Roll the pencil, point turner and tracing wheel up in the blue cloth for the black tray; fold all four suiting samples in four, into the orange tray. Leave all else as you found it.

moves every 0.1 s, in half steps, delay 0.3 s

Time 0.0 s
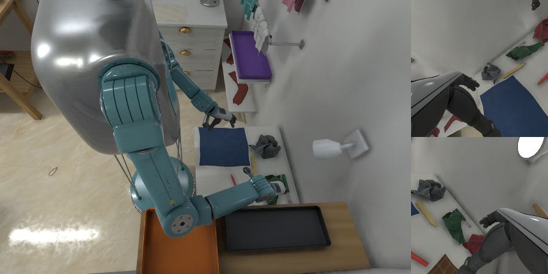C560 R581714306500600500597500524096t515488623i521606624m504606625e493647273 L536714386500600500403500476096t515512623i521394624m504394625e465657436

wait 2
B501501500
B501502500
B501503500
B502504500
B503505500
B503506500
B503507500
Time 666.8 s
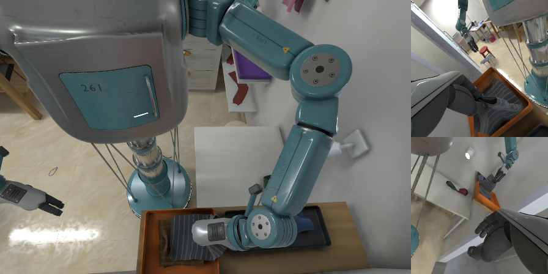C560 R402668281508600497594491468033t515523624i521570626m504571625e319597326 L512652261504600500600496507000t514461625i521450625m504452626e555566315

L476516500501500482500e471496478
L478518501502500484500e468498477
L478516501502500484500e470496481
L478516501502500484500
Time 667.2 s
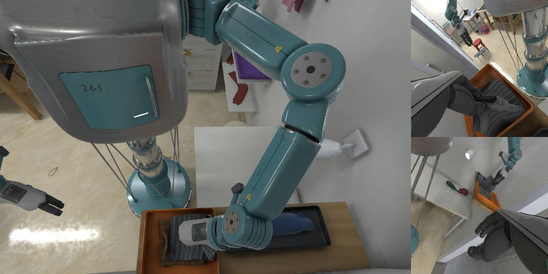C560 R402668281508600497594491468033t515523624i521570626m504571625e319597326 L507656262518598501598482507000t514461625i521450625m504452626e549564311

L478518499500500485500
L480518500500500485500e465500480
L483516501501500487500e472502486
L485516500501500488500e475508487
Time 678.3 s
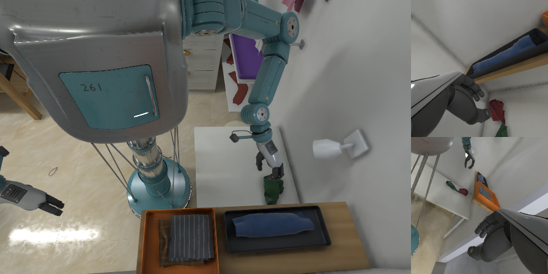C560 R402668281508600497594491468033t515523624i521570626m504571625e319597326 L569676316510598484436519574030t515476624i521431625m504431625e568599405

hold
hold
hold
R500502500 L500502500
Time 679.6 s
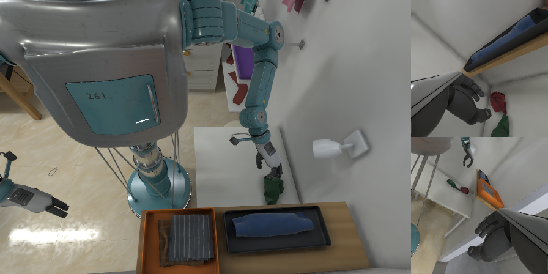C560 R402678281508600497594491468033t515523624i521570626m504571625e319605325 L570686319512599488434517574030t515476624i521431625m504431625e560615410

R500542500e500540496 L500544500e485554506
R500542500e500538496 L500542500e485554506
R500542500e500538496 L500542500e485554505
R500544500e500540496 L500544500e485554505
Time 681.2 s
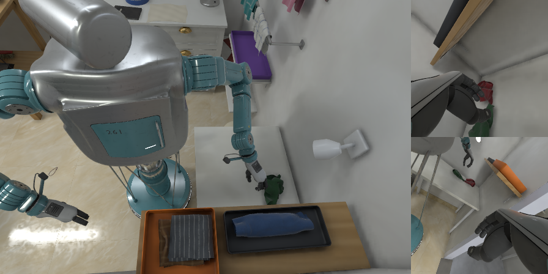C560 R402717281508600497594491468033t515523624i521570626m504571625e319639321 L570725319512599487434517574030t515476624i521431625m504431625e547661414

R500542500e500534491 L500540500e487548499
R500542500e500536491 L500542500e487548499
R500542500e500536489 L500544500e485548500
R500544500e500536489 L500544500e482550499
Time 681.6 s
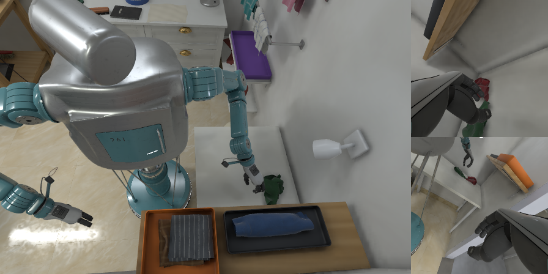C560 R402725281508600497594491468033t515523624i521570626m504571625e319646319 L570733319512599487435517574030t515476624i521431625m504431625e544672414

R500546500e501536488 L500544500e482550499
R500546500e501534488 L500544500e479550498
R500540500e501530488 L500542500e479548498
R500532500e499524487 L500534500e482544499
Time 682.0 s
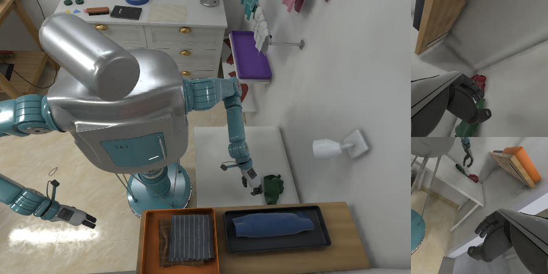C560 R402736281508600497594491468033t515523624i521570626m504571625e319654317 L570744319512599487435517574030t515476624i521431625m504431625e541682414

R500526500e499516483 L500526500e485540500
R500518500e499508487 L500516500e485530500
L500508500e485518500
Le489508500
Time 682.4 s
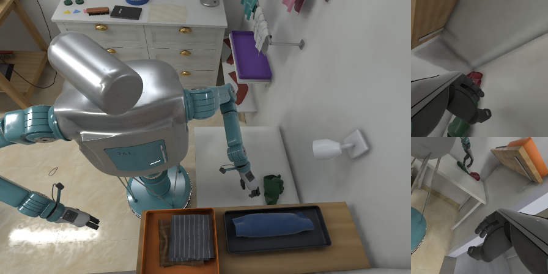C560 R402742281508600497594491468033t515523624i521570626m504571625e319659314 L570750319512599487434517574030t515476624i521431625m504431625e537692414

hold
hold
hold
L529500522501506502500t500501500i500498500m500499500
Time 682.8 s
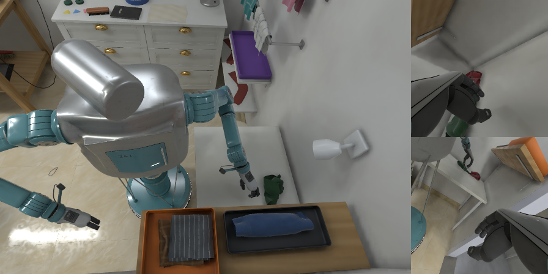C560 R402743281508600497594491468033t515523624i521570626m504571625e319659313 L570750319512599487435517574030t515476624i521431625m504431625e535694414

L561496545501512502500t500502500m500498500
L575494556503516501500
L574492555503516501500
L574492553503516503500
L571494552503516503500e552416499
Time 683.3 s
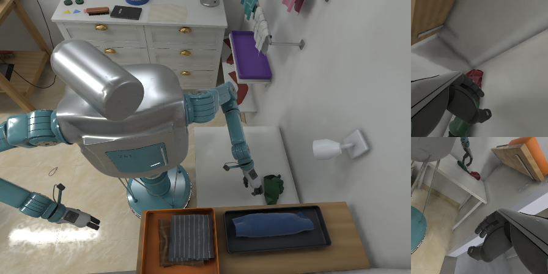C560 R402743281508600497594491468033t515523624i521570626m504571625e319659313 L578750325510599487439516577033t515477624i521429625m504429625e543682418

L560498541503514501500e529452496
L549502531503512501500e511488495
L542502525503514501500e507498495
L542504525503514501500e509502492
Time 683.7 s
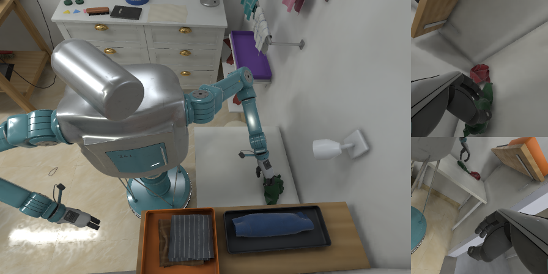C560 R402743281508600497594491468033t515523624i521570626m504571625e319659313 L593749336507599489448513584034t515478624i521429625m504429625e554665418

L544504526503514501500e505514491
L547502527503516501500e489542494
L552502529503518501500e482564488
L548504529503518501500e489560481
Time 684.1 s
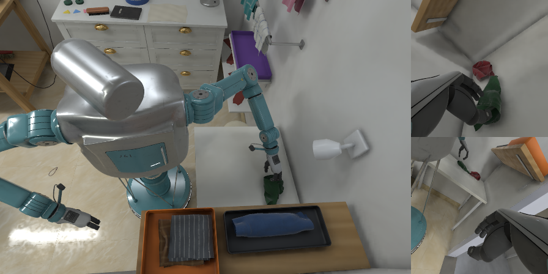C560 R402743281508600497594491468033t515523624i521570626m504571625e319659313 L602749342505599490456511589034t515478624i521429625m504429625e555666417

L528504518503512501500e497536484
hold
hold
hold
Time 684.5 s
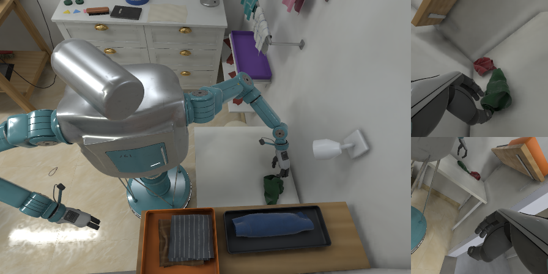C560 R402743281508600497594491468033t515523624i521570626m504571625e319659313 L612749348503600491467510594034t515478624i521429625m504429625e553677414

L493512499500512500500t500497500i500503500m500503500
L483524496500526500500t500495500m500501500
L478530494500534500500t500498500i500502500m500502500
L478528494500534500500t500495499i500503499m500502499
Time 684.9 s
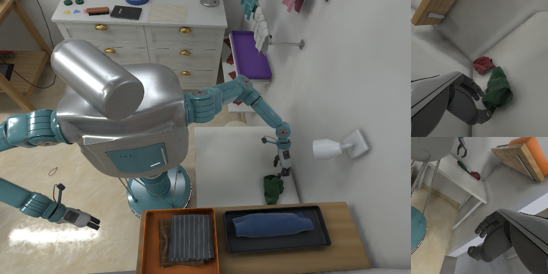C560 R402743281508600497594491468033t515523624i521570626m504571625e319659313 L612750348503600491469509595034t515478624i521429625m504429625e553678413

L479528496500534500500t499500500i500501500m500501500
L481528495500532500500t500501500i500499500
L485524496500524500500i500499501
L491518495500514500500t500501500i500499500
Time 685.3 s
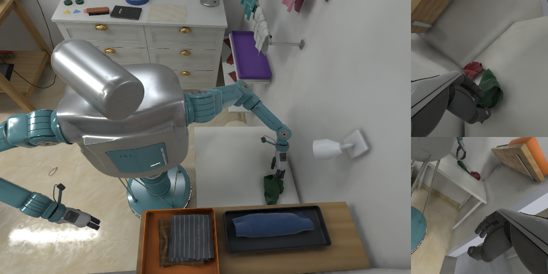C560 R402743281508600497594491468033t515523624i521570626m504571625e319659313 L608756347501600491492509599026t515473624i521433625m504431625e553683409

L496516495500510500500
L496516495500508500500
L496516495500508500500
L497516497500508500500
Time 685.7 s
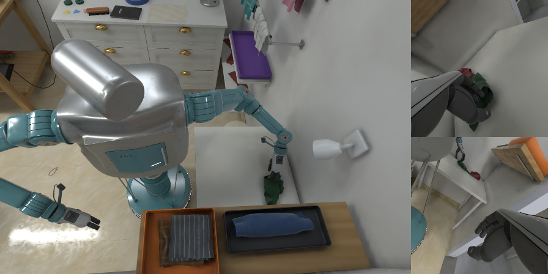C560 R402743281508600497594491468033t515523624i521570626m504571625e319659313 L605761346499600491508509599028t515475624i521432625m504431625e555686405

L498516496500506500500
L499516498
L500516500
L500514500
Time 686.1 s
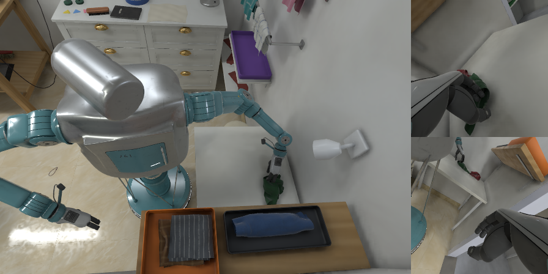C560 R402743281508600497594491468033t515523624i521570626m504571625e319659313 L604764345499600490514510599028t515475624i521432625m504431625e555688402

L499510498
hold
hold
Lt500498500i500502500m500503500
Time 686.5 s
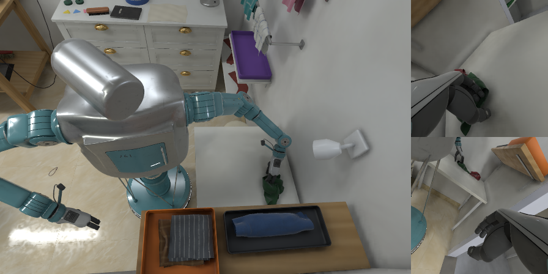C560 R402743281508600497594491468033t515523624i521570626m504571625e319659313 L604767345499600491514510599028t515475624i521432625m504431625e556690401

Lt500496500i500504500m500505500
hold
Lt500496500i500504500m500505500
Lt500496500i500504500m500505500
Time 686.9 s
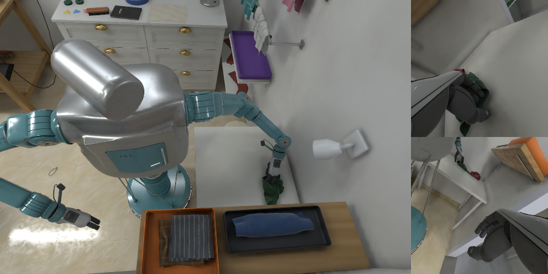C560 R402743281508600497594491468033t515523624i521570626m504571625e319659313 L604767345499600491514509599025t515474624i521433625m504434625e556690401

Lt500496500i500504500m500505500
Lt500496500i500504500m500505500
Lt500496500i500504500m500505500
Lt500496500i500504500m500505500
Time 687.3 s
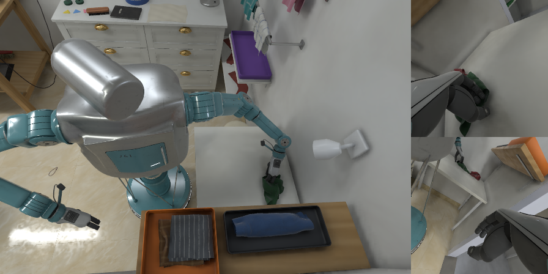C560 R402743281508600497594491468033t515523624i521570626m504571625e319659313 L604767345499600491514509599016t515470624i521438625m504440625e556690401

Lt500495500i500505500m500505500
Lt500495500i500505500m500505500
Lt500495500i500505500m500505500
Lt500495500i500505500m500505500
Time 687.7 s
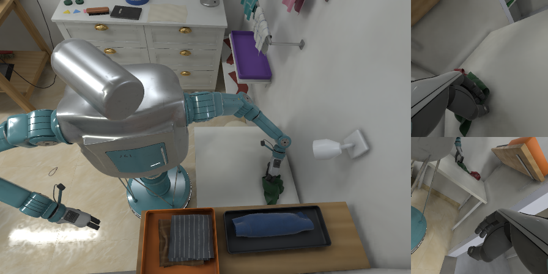C560 R402743281508600497594491468033t515523624i521570626m504571625e319659313 L604767345499600491514509599006t515465624i521443625m504446625e555690401

Lt500495500i500505500m500505500
Lt500494500i500506499
Lt500492499
Lt500493498m500504498
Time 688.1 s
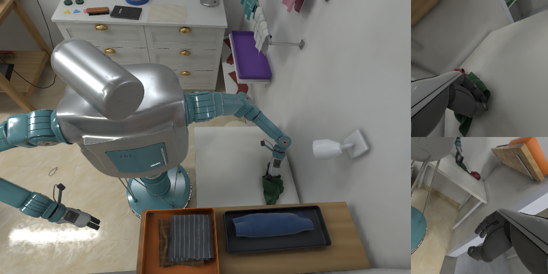C560 R402743281508600497594491468033t515523624i521570626m504571625e319659313 L604767345499600491514510599000t515462625i521448626m504450627e555690401

Lt500487495i499509497m500506497
Lt501480493i498513495m501508496
Lt501479491i498514494m501508495
Lt501480492m501507496
hold
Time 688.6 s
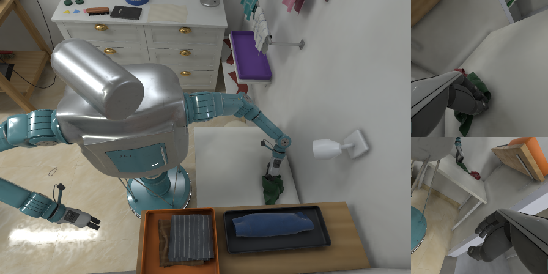C560 R402743281508600497594491468033t515523624i521570626m504571625e319659313 L604767345499600491514510599000t516460625i522449626m504452626e555690401

hold
L501500497
hold
hold
hold
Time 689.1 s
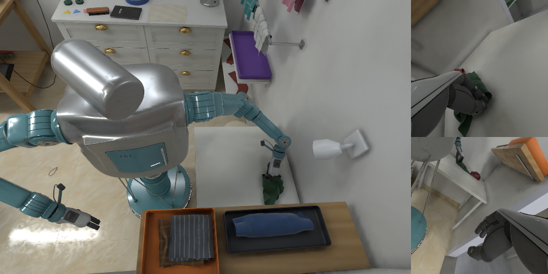C560 R402743281508600497594491468033t515523624i521570626m504571625e319659313 L604767345499600491514509599000t515458624i524452625m504453625e556690401

hold
hold
L499502498
hold
hold
L502500499
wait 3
L497494499
L497488497
L495484498
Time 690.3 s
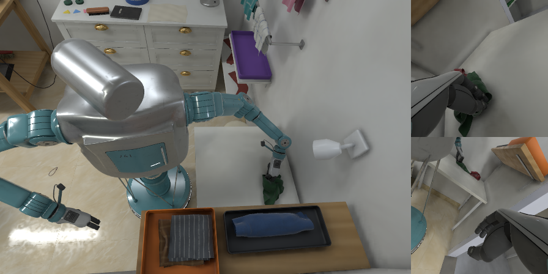C560 R402743281508600497594491468033t515523624i521570626m504571625e319659313 L604767344499600491514509599000t515458624i524452625m504453625e556690400

L495482498e504484514
L494482496
L494482496501500502500
L493478494503498501500
